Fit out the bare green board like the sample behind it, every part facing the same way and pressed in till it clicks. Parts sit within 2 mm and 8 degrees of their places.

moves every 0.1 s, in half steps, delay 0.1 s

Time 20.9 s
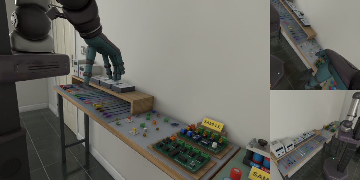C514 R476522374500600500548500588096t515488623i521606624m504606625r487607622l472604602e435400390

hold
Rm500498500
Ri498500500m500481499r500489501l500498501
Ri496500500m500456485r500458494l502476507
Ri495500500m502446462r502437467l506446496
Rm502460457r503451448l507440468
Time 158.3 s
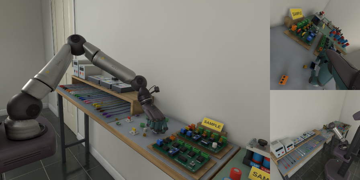C514 R530590422501600503566501425019t517523607i517571608m506543574r490540566l479539560e431498454

Rt500504500i501494500
hold
Rt500501500
Rt500498499i500499499
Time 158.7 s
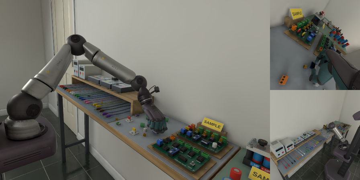C514 R530590422501600503566501425011t517528607i518564608m506543574r490540566l479539560e431498454

Rt500500499i500497499m500500499r500500499l500500499
Rt500502500i500500499m500501500r500499500l500499500
Rt500502500i500499500r500500499
Rt500502500i500501500m500500501r500500501l500500501
hold
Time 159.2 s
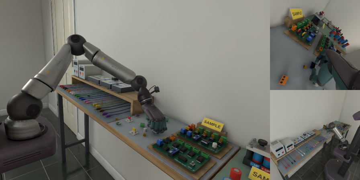C514 R530590422501600503566501425009t517530606i518563607m506544574r490540566l479539560e431498454

Ri500501500
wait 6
R500500498
hold
hold
hold
hold
hold
R500500500500496500500
R500500502500494500500
hold
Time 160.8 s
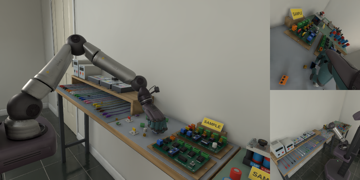C514 R530590422501600503567501426008t517530606i518564607m506543575r490540567l479539560e431498454

hold
R498500498
R498502498
hold
R500502498
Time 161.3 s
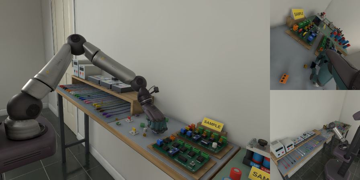C514 R530590422501600503568501427008t517530606i518564607m506543575r490540567l479539560e431498453

R500502498
R500502498
hold
hold
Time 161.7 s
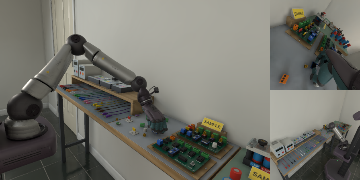C514 R530591422501600503568501427008t517530606i518564607m506543575r490540567l479539560e431498454

hold
R498500500
hold
Ri499500501
hold
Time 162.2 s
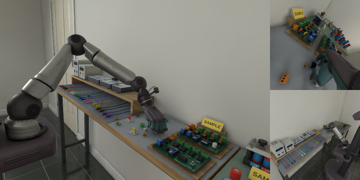C514 R530591422501600503568501427008t517530606i518564607m506543575r490540567l479539560e431498454

hold
hold
hold
hold
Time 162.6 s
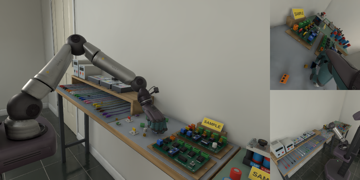C514 R530591422501600503568501427008t517530606i518563608m506543575r490540567l479539560e431498454

Ri500501500
hold
hold
R498500498502500496500
R498500498505500494500i499501501
